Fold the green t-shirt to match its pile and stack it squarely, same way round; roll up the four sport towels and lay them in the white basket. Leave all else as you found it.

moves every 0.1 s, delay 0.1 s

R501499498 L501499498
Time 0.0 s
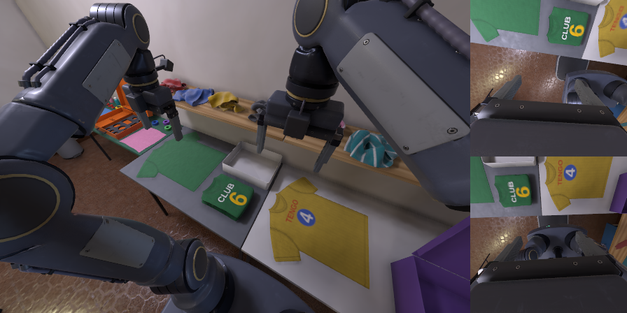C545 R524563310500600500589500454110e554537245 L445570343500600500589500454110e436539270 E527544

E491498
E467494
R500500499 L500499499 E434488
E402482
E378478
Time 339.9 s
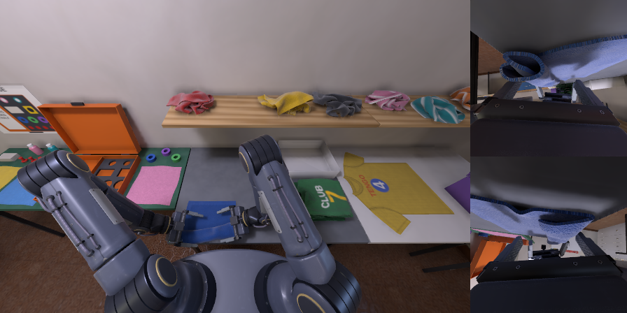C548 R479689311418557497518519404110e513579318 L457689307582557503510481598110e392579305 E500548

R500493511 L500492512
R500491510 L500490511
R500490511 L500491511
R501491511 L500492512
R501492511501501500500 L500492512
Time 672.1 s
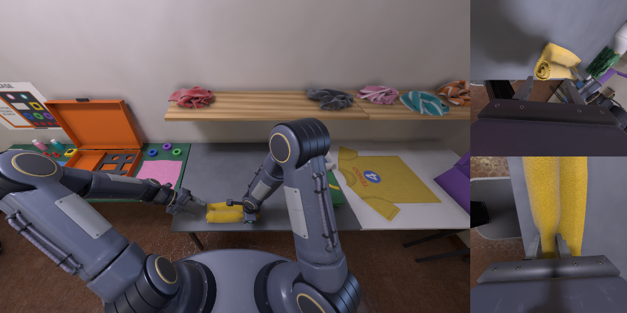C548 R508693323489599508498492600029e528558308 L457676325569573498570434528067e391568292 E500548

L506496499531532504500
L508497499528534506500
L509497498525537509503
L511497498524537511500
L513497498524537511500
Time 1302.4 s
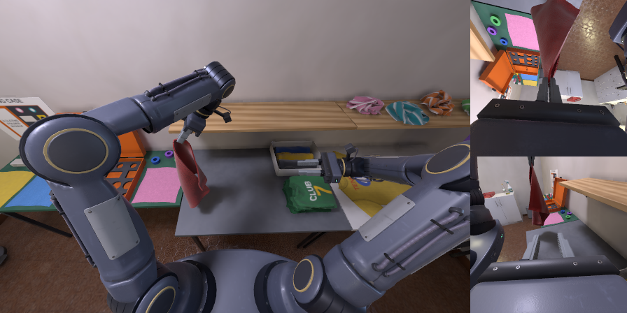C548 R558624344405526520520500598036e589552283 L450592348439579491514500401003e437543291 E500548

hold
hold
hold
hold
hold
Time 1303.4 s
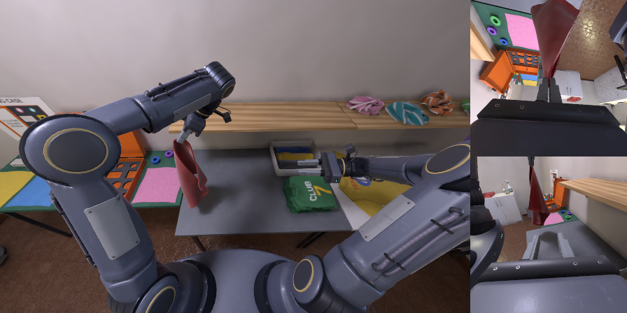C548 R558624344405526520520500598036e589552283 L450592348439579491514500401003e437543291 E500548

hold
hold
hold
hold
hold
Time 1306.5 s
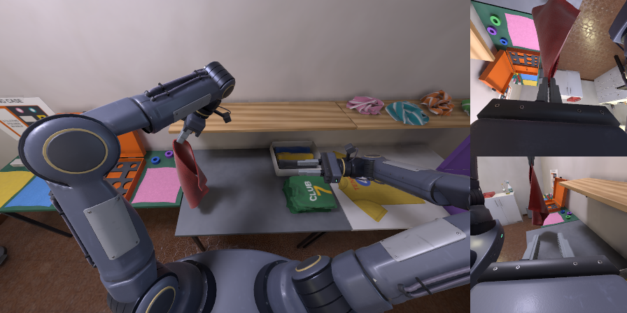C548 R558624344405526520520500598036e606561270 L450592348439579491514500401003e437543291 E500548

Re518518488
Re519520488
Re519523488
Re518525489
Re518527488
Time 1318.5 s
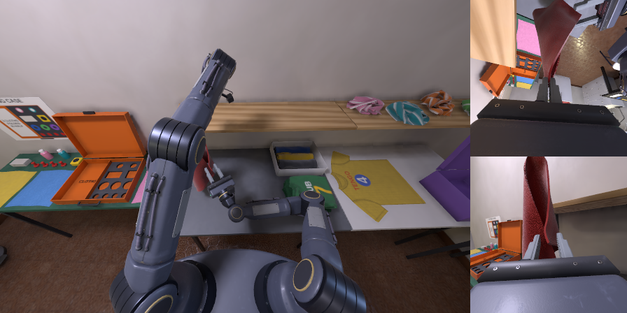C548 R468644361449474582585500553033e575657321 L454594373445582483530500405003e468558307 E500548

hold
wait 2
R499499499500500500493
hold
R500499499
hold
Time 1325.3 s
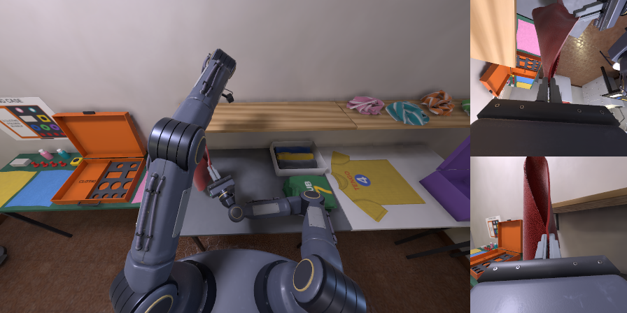C548 R467644361449474582585500553004e575657321 L454594373445582483530500405003e468558307 E500548

hold
R500500499500500500495
hold
hold
hold
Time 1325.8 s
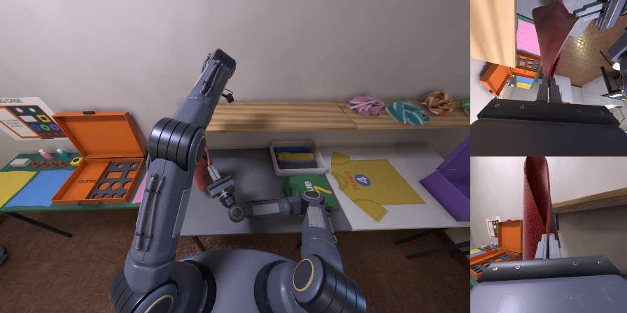C548 R468644361449474582585500553003e575657321 L454594373445582483530500405003e468558307 E500548

hold
hold
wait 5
R503497498499498499500e507490503 L500500497501500497500
R506496496497495497500e515480504 L500500495502501494500
R510494494496492496500e524473501 L499500492503502491500
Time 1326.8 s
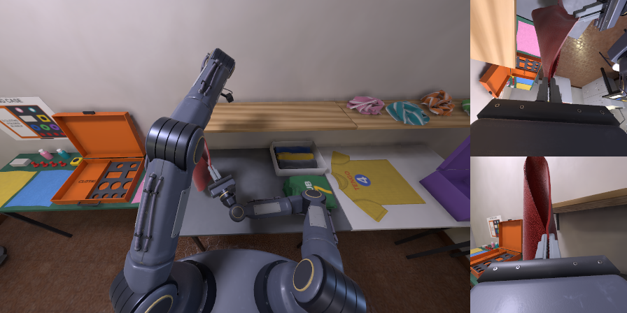C548 R469643361446476581583500556003e578652322 L454594372448584484529500404003e466556305 E500548

R513493493495491496500e530472497 L500500490503502489500
R514492492494490495500 L500500489503502487500
R514492492494489495500 L499500489503502487500
R514492493494489494500 L498501489503502488500
R515492493495489494500 L498501489503502488500
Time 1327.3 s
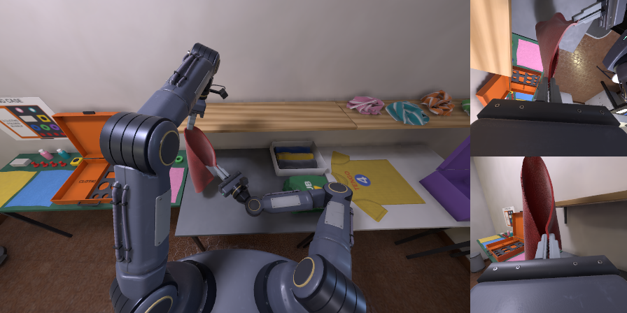C548 R477639357430490571571500570003e595635319 L454595367468594491525500403003e456546296 E500548

R516491493495489494500 L498501489504502487500
R516491493495489494500 L498501489503502487500
R515490493495490494500 L497502489503502488500
R515490493496490494500 L497503490503502488500
R514489493496489494500 L498503489503503487500
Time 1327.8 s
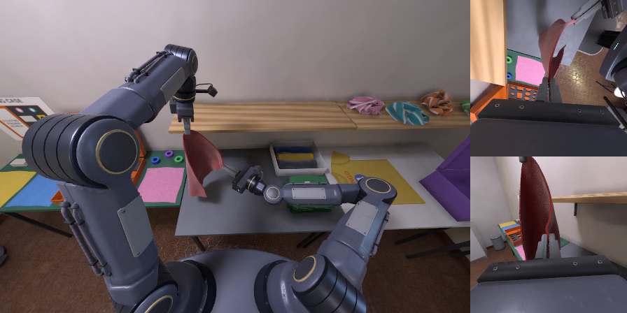C548 R486634354417505556556500583003e609614308 L453596362490600498522500402003e444541286 E500548

R515489494496489493500 L498503489503503487500
R515488494497489493500 L498504489503502488500
R514488494497489493500 L499505489502502488500
R513488494497489493500 L500505489502503487500
R513487494497489493500 L500506488502503487500
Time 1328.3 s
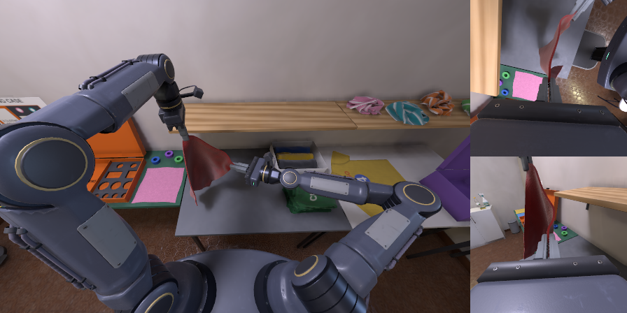C548 R494628351409519537538500592003e616603296 L452599357514599502517500401003e433538278 E500548

R513487493498489493500 L500506488502502488500
R512487493498489493500 L501506488502502488500
R512487494498489493500 L501506489502502487500
R511486494498489492500 L502506489502503487500
R510486494499489492500 L503506488502503487500
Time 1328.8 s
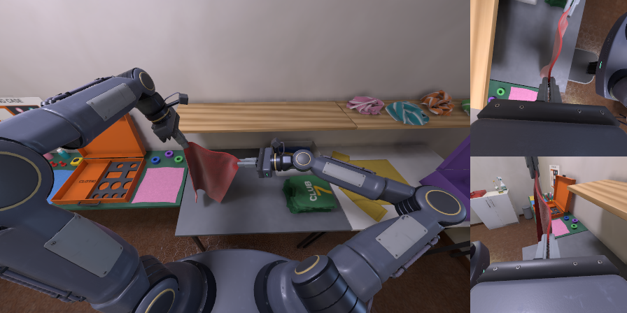C548 R501621348407533518519500598003e618597291 L453603351537593505512500401003e426538271 E500548

R509487493499489492500e495484500 L504506488501503487500
R509487493499489492500 L503506489501502487500
R509487493499490493500 L504506489501502488500
R508487494500493493500 L504505489501503488500
R508487494500496492500 L505505489501503487500
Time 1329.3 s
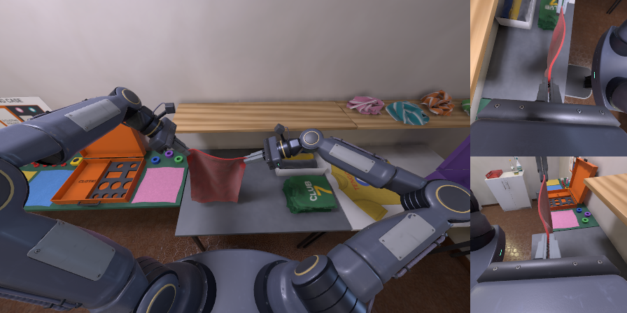C548 R506614345411546501501500600003e615589291 L455606346558581504508500400003e422538267 E500548

R507488493500497492500 L505505488501502487500
R507489493500498493500 L506505489501502487500
R506491494500498494500 L506503491501502490500
R504493495500498495500 L504502494501502493500
L502501496
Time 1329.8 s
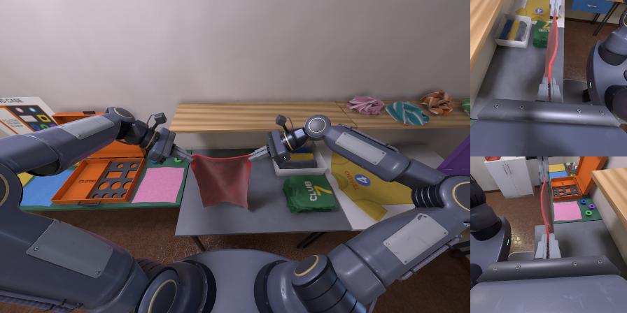C548 R510609343418557497497500600003e613581288 L458609341573568503504500400003e420539267 E500548

hold
hold
hold
hold
hold
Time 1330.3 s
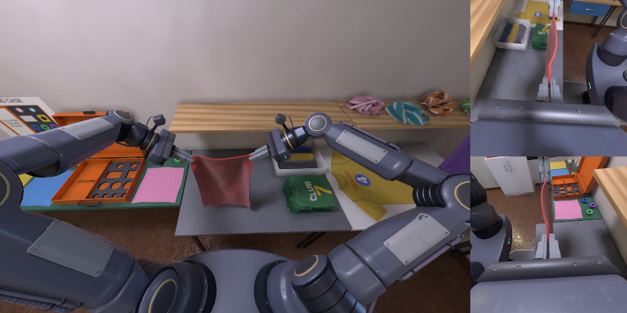C548 R510609343418558497497500600003e612580288 L459609341574567503504500400003e420539267 E500548

hold
hold
hold
hold
hold
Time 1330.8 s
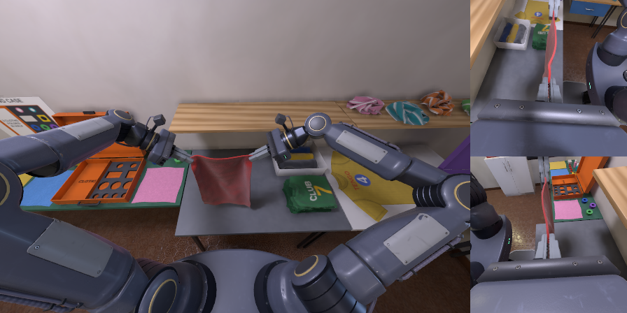C548 R510609343418558497497500600003e612580288 L459609341574567503504500400003e420539267 E500548

hold
hold
hold
hold
hold
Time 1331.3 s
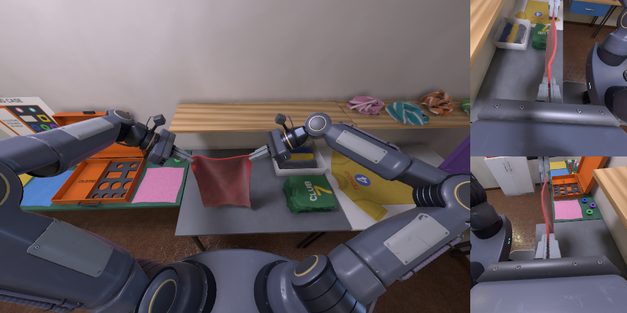C548 R510609343418558497497500600003e612580288 L459609341574567503504500400003e420539267 E500548

hold
hold
hold
hold
hold
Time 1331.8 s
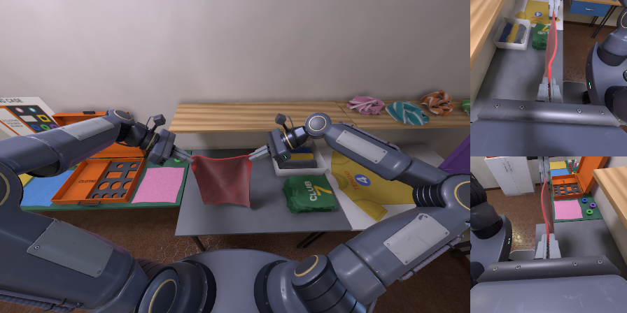C548 R510609343418558497497500600003e612580288 L459609341574567503504500400003e420539267 E500548

hold
hold
hold
hold
hold
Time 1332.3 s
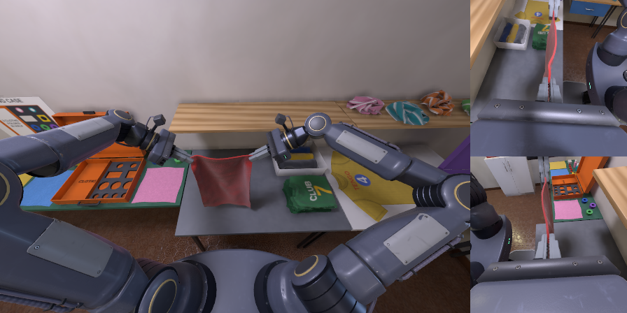C548 R510609343418558497497500600003e612580288 L459609341574567503504500400003e420539267 E500548

hold
hold
hold
hold
hold
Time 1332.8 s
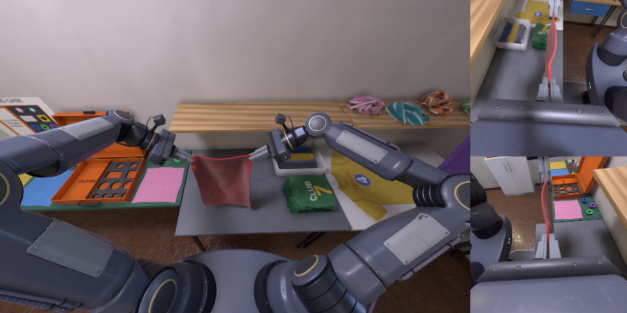C548 R510609343418558497497500600003e612580288 L459609341574567503504500400003e420539267 E500548

hold
R501501497 L500501496
R502504494 L501503494
R503506491 L502506491
R503508489 L503507490
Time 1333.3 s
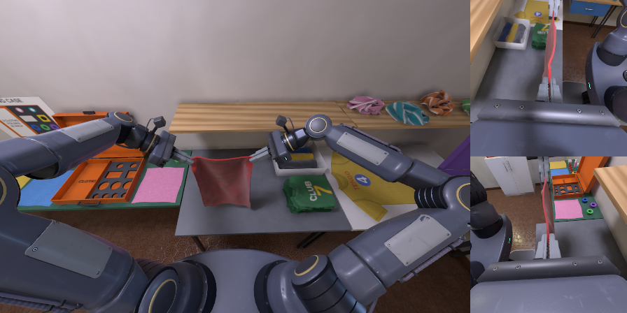C548 R511610341418558497497500600003e613580286 L459611339574567503504500400003e420539266 E500548

R503508489 L503508489
R504509489 L503509489
R504509489 L503509488499501499500
R503508489 L503508489
R502507491 L502506491500500500500
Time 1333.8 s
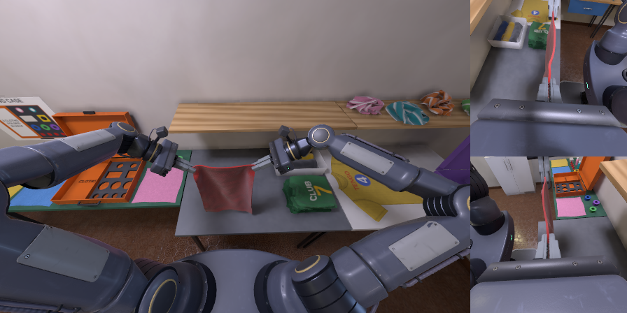C548 R512615335418558497497500600003e616582282 L461615334575566502503499400003e419539264 E500548

R502505493 L501504493
hold
hold
hold
hold
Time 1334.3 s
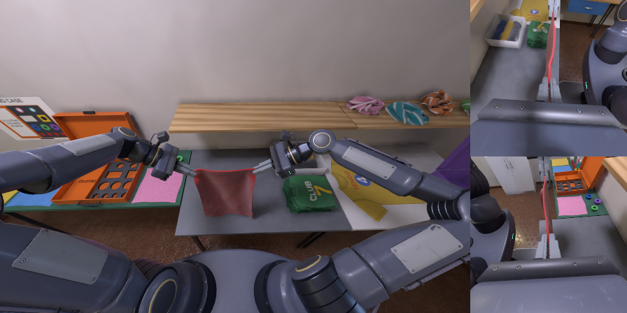C548 R513617334418558497497500600003e617582281 L461617332574567502503500400003e419539263 E500548

hold
hold
hold
hold
hold
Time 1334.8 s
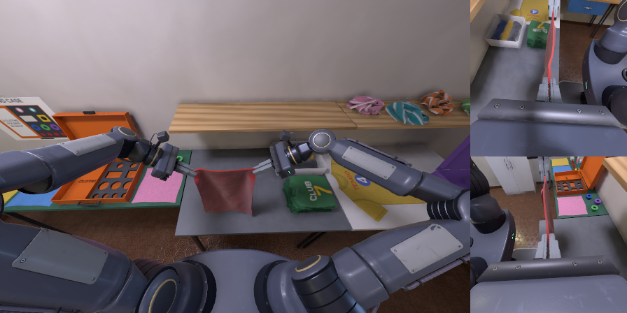C548 R513617334418558497497500600003e617582281 L461617332574567502503500400003e419539263 E500548

hold
hold
hold
hold
R500504504501500501500 L500504504
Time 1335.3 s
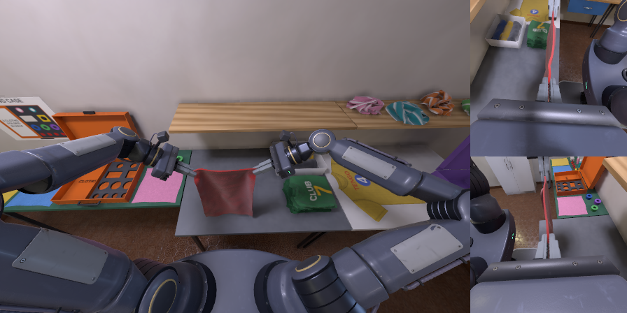C548 R513617334418558497497500600003e617582281 L461617332574567502503500400003e419539263 E500548

R499510510501501501500 L499510510500498499500
R499515517500503500500 L499516517500497499500
R498519521500504500500 L499520521501496499500e509503529
R498521522500504500500 L499521522501496499500
R499521523500505500500 L499521523500495499500
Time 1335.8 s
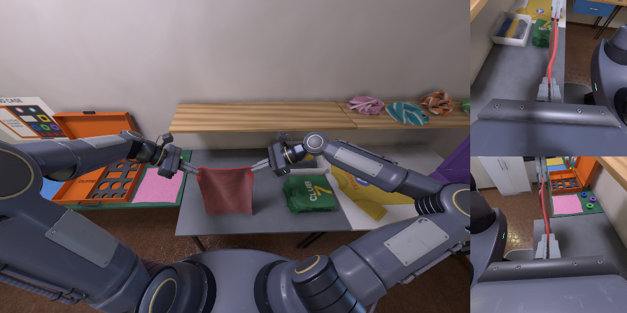C548 R512626344418557501502500600003e616587288 L461626342575565506508500400003e422540275 E500548

R499521523501505500500 L498522523500495499500
R499522523501505500500 L499522523501495499500
R499521523500506500500 L499521523501494499500
R499521523499506500500 L499521522500493499500
R498522523499507500500 L498523523499492499500
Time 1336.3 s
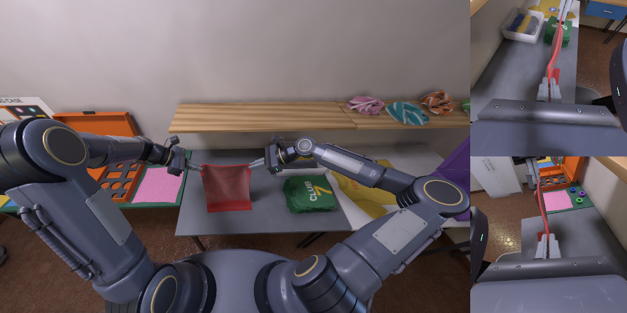C548 R512638357418557509511501599003e614593296 L461638355576564514519500402003e424546291 E500548

R499522522498508499500 L498523522498492499500
R499523522498509499500 L499523522498491499500
R499523523498510500500 L499523522498491499500
R499523522498509500500 L499523522498491499500e504516524
R499522522497509500500 L499523522498491499500e504517523
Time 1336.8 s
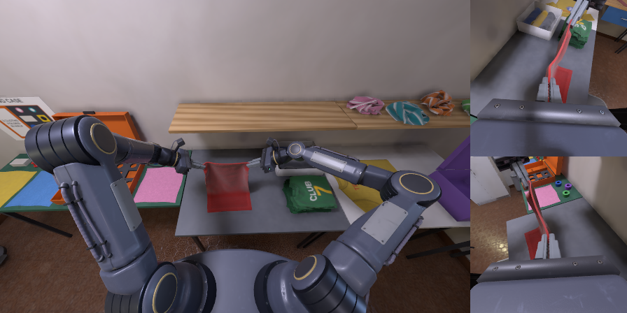C548 R511651369421558519527504596003e610598303 L460651367574563523534495406003e425554304 E500548

R499523522497509500500 L499523522498491499500e503518522
R498522522497508500500 L499523521498491499500e502519521
R499522522497508500500 L498523521498491499500
R499523521497509500500 L498522521497492499500
R499523521497509500500 L499523522497492499500
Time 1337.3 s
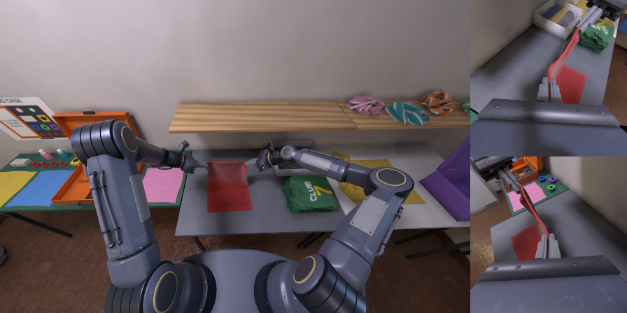C548 R511664382424559528541510591003e605604310 L460664380571563531548490413003e427564315 E500548

R499523522497508500500 L499524522497492499500
R499523522497508500500 L499523522498491499500
R499523522497508500500 L499523521498491499500
R499523521496508500500 L499523521497491499500
R499523522496509500500 L499523522496492500500
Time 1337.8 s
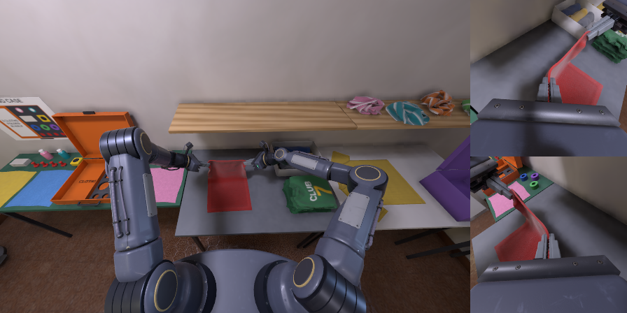C548 R510676393428560534553516584003e600609316 L459676391567564538559485421003e427574322 E500548

R499523522496509499500 L499523521496492500500e510524515
R499523521496509499500 L499524521496491499500e510525514
R499522521496509500500 L499523521496491499500
R499523521495509500500 L498523521496491500500
R499523521495509500500 L499523521496491500500
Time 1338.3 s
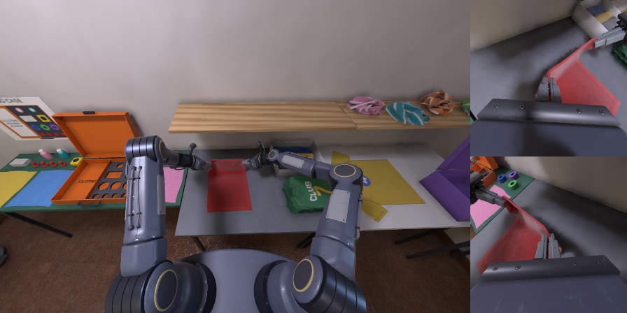C548 R510689405434564540565522572003e590616323 L459690403562566542570478433003e431587330 E500548

R499522522495509500500 L499523522496490500500
R499522523495509500500 L499523523496491499500
R499521523495509500500 L499521523495491498500
R499522523494509500500 L499521522495491498500
R499520522494508501500 L498520522495491498500
